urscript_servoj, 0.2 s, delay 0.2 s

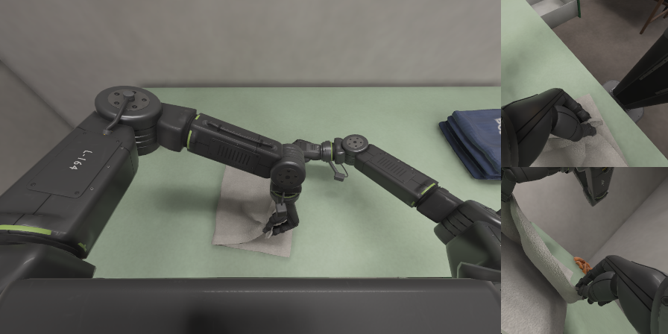R joints 36 47 -56 85 134 -48 -91, 490 -118 869, 10 56 -82, 14 81 57, 0, tips 12 41 104, 19 44 106, 2 41 105, -10 38 102, -23 40 91. L joints 82 4 -107 105 96 -70 10, 260 -52 898, -28 58 -76, 17 81 56, 2, tips 14 -28 106, 18 -43 106, 4 -42 106, -11 -39 103, -23 -40 92. Torso joints 755. Base. Head 0 57. Camera 124 -2 1411, 54 0 -84, 0 -100 0
servoj([0.6196, 0.8228, -0.9810, 1.4811, 2.3336, -0.8326, -1.5907]) # right
rq_move(255) # right
set_thumb([0.012, 0.041, 0.104]) # right
set_index([0.019, 0.044, 0.106]) # right
set_middle([0.002, 0.041, 0.105]) # right
set_ring([-0.010, 0.038, 0.102]) # right
set_little([-0.023, 0.040, 0.091]) # right
servoj([1.4321, 0.0735, -1.8690, 1.8375, 1.6803, -1.2241, 0.1780]) # left
rq_move(250) # left
set_thumb([0.014, -0.028, 0.106]) # left
set_index([0.018, -0.043, 0.106]) # left
set_middle([0.004, -0.042, 0.106]) # left
set_ring([-0.011, -0.039, 0.103]) # left
set_little([-0.023, -0.040, 0.092]) # left
set_torso([0.755])
set_base([0.000, 0.000, 0.0000])
set_head([-0.0004, 0.9990])

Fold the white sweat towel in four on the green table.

servoj([0.6240, 0.8228, -0.9803, 1.4834, 2.3330, -0.8335, -1.5855]) # right
set_thumb([0.018, 0.074, 0.081]) # right
set_index([0.014, 0.019, 0.093]) # right
set_middle([0.005, 0.030, 0.098]) # right
servoj([1.4211, 0.1897, -1.8299, 1.8564, 1.7831, -1.3019, 0.1849]) # left
rq_move(255) # left
set_thumb([0.019, -0.071, 0.080]) # left
set_index([0.015, -0.019, 0.093]) # left
set_middle([0.004, -0.029, 0.098]) # left
set_ring([-0.010, -0.038, 0.102]) # left
set_base([0.000, 0.000, 0.0004])
